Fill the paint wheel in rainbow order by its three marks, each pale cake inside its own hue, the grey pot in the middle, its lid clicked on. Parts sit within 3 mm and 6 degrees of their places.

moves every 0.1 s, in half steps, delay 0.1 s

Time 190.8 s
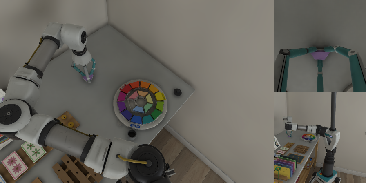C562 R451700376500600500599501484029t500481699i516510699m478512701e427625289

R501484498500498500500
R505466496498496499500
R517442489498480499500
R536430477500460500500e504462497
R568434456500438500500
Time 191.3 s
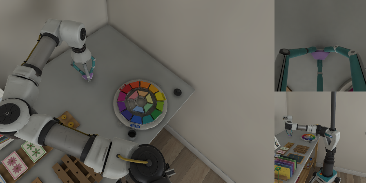C562 R452694375500600500599500490029t500481699i515510699m477512701e427623289

R595448436500424500500
R619468422500416500500
R629482416498412499500
R633494414498410499500e506468497
R633496414498408499500
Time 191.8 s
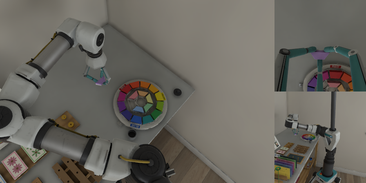C562 R476686360500600500587500550029t500481699i515510699m477512701e428614284

R630498415498410499500
R626498417498414499500
R614500424499422497500
R601502433499430497500
R582510447499442497500
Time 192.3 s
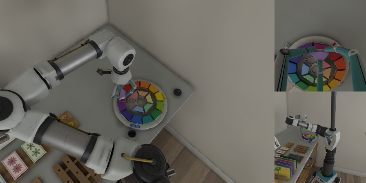C562 R501686343500600500544500590029t500481699i515510699m477512701e431605288

R563518457498452499500
R542524473498466499500
R522524485498478499500
R510516494
hold
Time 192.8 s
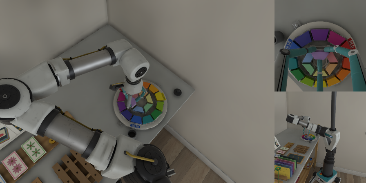C562 R509690338500600499521500598029t500481699i515510699m477512701e434602293

hold
hold
R503506499500496500500
R502514501500494500500
R503520499
R503518499
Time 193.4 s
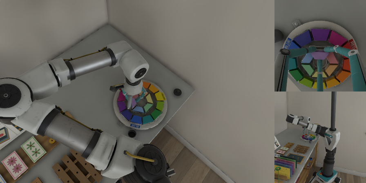C562 R509693338501600499518501598029t500481699i515510699m477512701e434603294

R503516499502498501500
R503512499
R503510499
R501510498
hold
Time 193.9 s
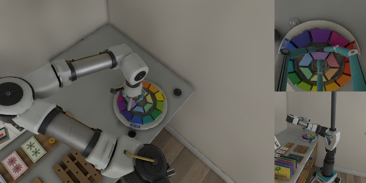C562 R509696338500600500517500599029t500481699i515510699m477512701e434604295

hold
Rt500499501i504500502
Rt500498501i505500502m505497499
Rt500498501i505500501
hold
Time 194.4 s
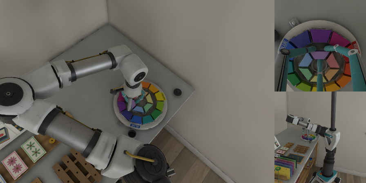C562 R509697338501600500517500599031t500479700i518509700m478512700e434604295

Ri501501500m502499499
R503500499499500502500t500501500i498500500m501500500
Rt500499500i498500500m499501500
R503498499t500498500i500501500m498501500
R503486499t500497500i502501500
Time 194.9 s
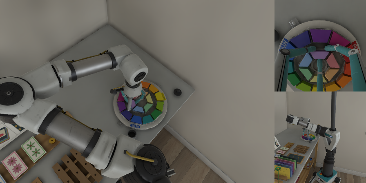C562 R509697338500600500517500599032t500479700i519510700m477512700e434604295

R504470497t500496500i503502500m497502500
R499448493t500492500i507504500m494504500
R496432482m497503500
R491432472t500497499m500501499
R487444461i501501499
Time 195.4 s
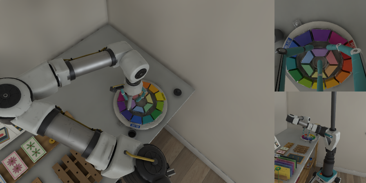C562 R509690337500600500517500599048t500470700i525514700m472516700e434602292

R486462460
R489478466m501500500
R493490476
hold
hold
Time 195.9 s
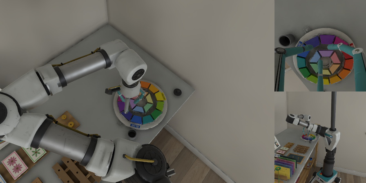C562 R506682330500600500517500599047t500470699i526514699m474515699e431600283

hold
hold
B501503500
B502515500
B504532500
B506546500
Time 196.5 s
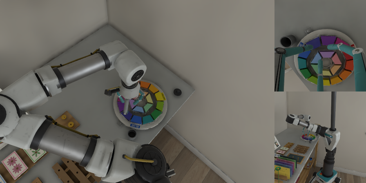C562 R506683328500600499517501599047t500470699i526514699m474515699e432600277

R507488483 B507553500
B506552500
B505543500
B504527501
B502510501
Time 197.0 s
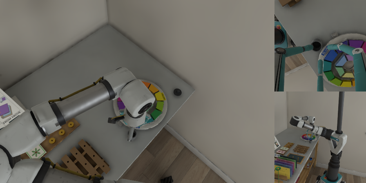C562 R512681301500600500517500599047t500470699i526514699m474515699e436600255

hold
hold
hold
hold
hold
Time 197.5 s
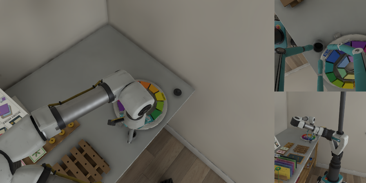C562 R511683302500600499517501599047t500470699i526514699m474515699e436601255

hold
hold
hold
hold
Rt500499500i501501500m499500500
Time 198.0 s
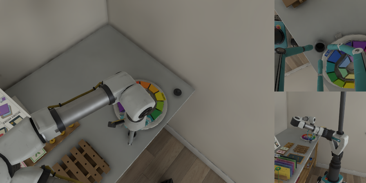C562 R511682300500600500517500599047t500470699i526514699m474515699e437600253

Rt500493500i505504500m494503500
R504502497t500493500i506504500
R504510497m495503500
R504522497t500498500
R503536499
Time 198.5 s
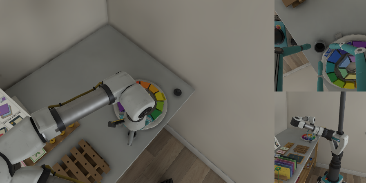C562 R511683300500600500517500599060t500463699i532518699m468518699e436601254

R503548499
R503550499
R503546499
R503536499
R504526497
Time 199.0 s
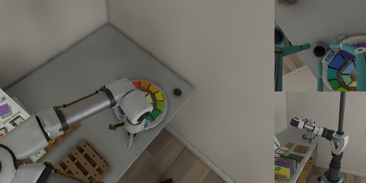C562 R511692300500600499517501599061t500463699i532518699m468519699e436603256

R504516497
hold
hold
hold
hold
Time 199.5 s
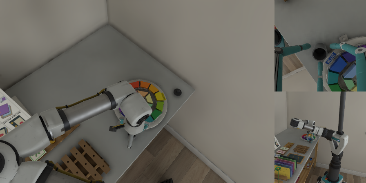C562 R511696300500600500517500599061t500463699i532518699m468519699e436605257

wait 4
R504496497t500504501i496498501m504498501
hold
Rt500504501i496498501m504498501
R501498498t500505500i495497500m505497500
Rt500506500i495497500m505497500
Rt500506500i495497500m506497500
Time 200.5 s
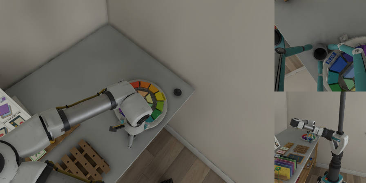C562 R511696300500600500517500599046t500471700i525515700m475515700e436604257

Rt500506500i495497500m505497500
Rt500506499i495497499m506497499
Rt500507499i494497499m506496499
Rt500508498i493496498m507495498
Rt500508498i493495498
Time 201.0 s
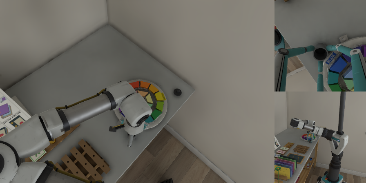C562 R511696300500600500517500599037t500476700i522513700m478513700e436605257

Rt500508498m506494498
Ri494494498
hold
R503490499
R503476499502500501500
R505454507502492501500
R510434524502476501500
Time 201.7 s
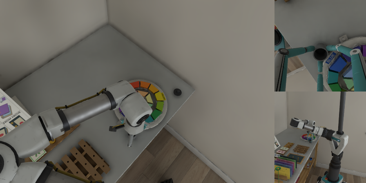C562 R511695300500600500517500599037t500476700i522513700m478513700e436604257

R517428555500458500500
R525438592500444500500
R531458620500436500500
R536478637500432500500
R535492634500436500500
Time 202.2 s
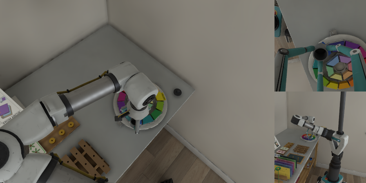C562 R515682316500600500483500599037t500476700i522513700m478513700e444596269

R533500621500442500500
R527506600503450499500
R522516579503458499500
R515522554503468499500
R510526531502480501500
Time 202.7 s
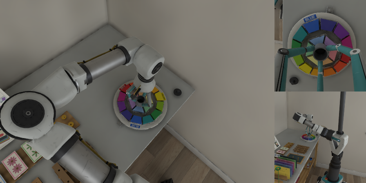C562 R521684339500600499447501585037t500476700i522513700m478513700e454595284

R507520513502490501500
hold
R503502499502498501500
hold
hold
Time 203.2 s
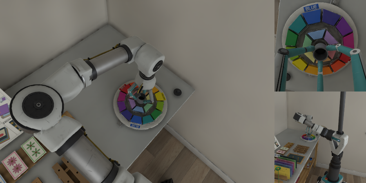C562 R522687342500600500441500581037t500476700i522513700m478513700e455596286

hold
R503508495
R504516493
R504522493
R502520497
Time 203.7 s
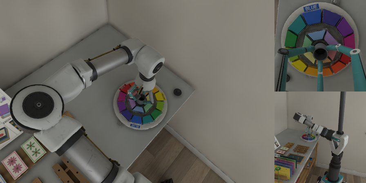C562 R522689341499600500441500581037t500476700i522513700m478513700e455596286

R503516499
R503512499
R503512499
R504512497
hold
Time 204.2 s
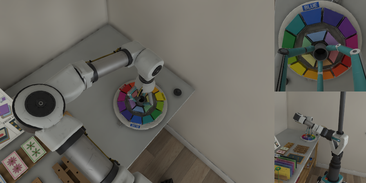C562 R522693341500600500441500581037t500476700i522513700m478513700e455597287

hold
R503502499
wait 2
Rt500502500i497498500m503497499
R503500499498500499500t500501500i500501500m500500501
R503498499t500499500i501501500m499501500
R501494498t500498500i501501500m499501500
R503474499t500497500i502501500m498501500e502492497
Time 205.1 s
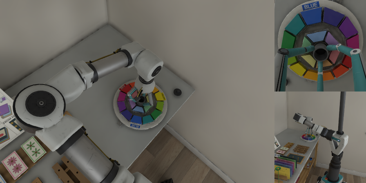C562 R522694341500600500441500581039t500476700i523514700m477514701e455598287

R511456501t500497500i502501500m498501500
R543454513t500492499i506503499m494503499
R581466527t500490499i508504499m491505499
R619482541m493504499
R641492551
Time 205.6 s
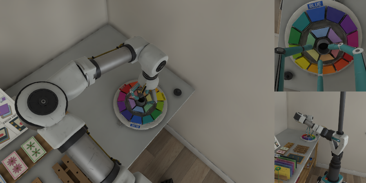C562 R529687344500600499441501581058t500465699i531518700m469518700e461597294

R649496553
R647500552
R637504546e597586593
R622510540e589596579
R599518532
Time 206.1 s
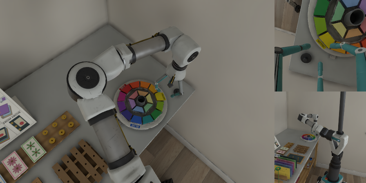C562 R559687355500600499441501581062t500463699i533519699m467519699e482611315

R573528525
R545530514
R524528506
R511518501
hold
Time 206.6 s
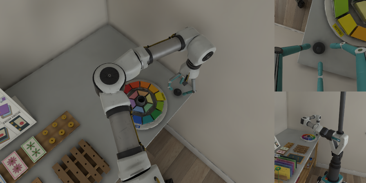C562 R571692359500600499441501581062t500463699i533519699m467519699e491620320

hold
hold
hold
R502510497t500505500i495497500m505497500
R503520495t500511500i490494500m510494500
R503528495502500501500t500511500i490494500m510494500
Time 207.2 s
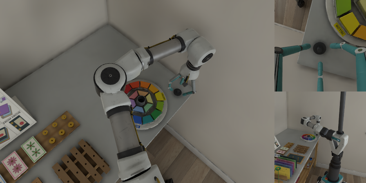C562 R571694359500600499441501581060t500464699i532518699m468519700e491621321

R504524497t500501500i498499500m502499500
R504516497t500505499i493496498m507496498
Rt500502500i498499500m502499500
Rt500504500i496498500m504498500
Rt500500501i500500501m500500501
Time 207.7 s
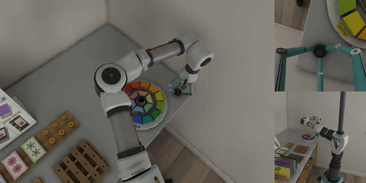C562 R571698359500600500441500581034t500476699i520512698m480512698e491621321

Rt500505499i493496498m507496498
Rt500500501i499500500m500499500
Rt500504499i495497499m505497499
Rt500503500i499499501m501499501
Rt500509500i494496501m507496501
Rt500510501i493496501m507496501
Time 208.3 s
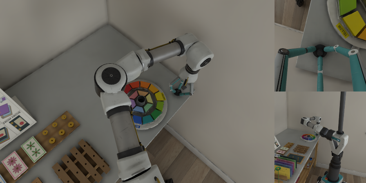C562 R571699359500600500441500581024t500480699i515509698m485509698e491621321

Rt500501500i497498499m503498499
Rt500507497i490494496m510494496
Rt500512495i484491493m516491493
Rt500513495i483491493m517491493
Rt500512496
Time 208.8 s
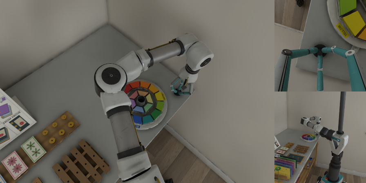C562 R571698359500600500441500581011t500487698i510505698m490505698e491621321

hold
hold
R503484499
R501466498
R491440495
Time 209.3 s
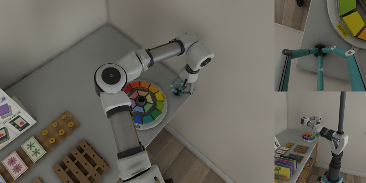C562 R571698359500600500441500581010t500488698i510506698m490506698e491621321

R475424491
R445418479
R415422468
R384444458
R367468451498500499500
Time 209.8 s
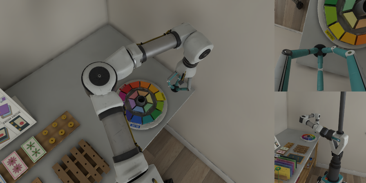C562 R559682355500600501441499581010t500488698i510506698m490506698e479610313

R364488449
R367496451
R380498456
R393500461
R413502467
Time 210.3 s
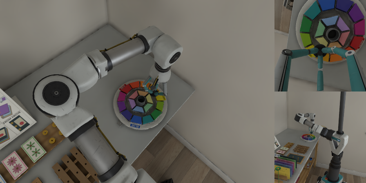C562 R534680346501600500441500581010t500488698i510506698m490506698e461601297

R432506474
R457512483
R478516490
hold
hold
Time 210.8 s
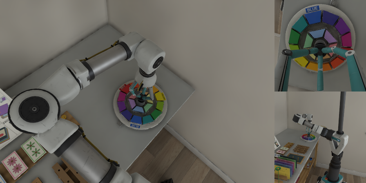C562 R521683342501600500441501581010t500488698i510506698m490506698e452601286

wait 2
R504504497
R503510495
R503514495
R504512497t500510497i484490493m516490493
R503508499
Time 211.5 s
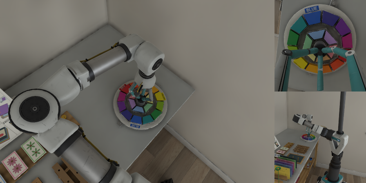C562 R521685341500600500441501581010t500488698i510506698m490506698e452601286

R503508499
R503506499
R504506497
hold
hold
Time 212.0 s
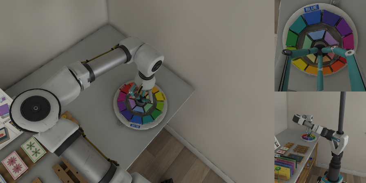C562 R522687341501600500441501581010t500487698i510505698m490505698e452602286

R501498498
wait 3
R503504499
R503508499
R503514499
R503520499
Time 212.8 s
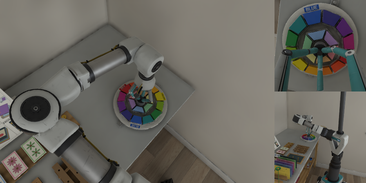C562 R521687341501600500441500581010t500487698i510505698m490505698e452602286

R503524499
R503528499t500512496i484491494m516491494
R503530499
R503534499
hold
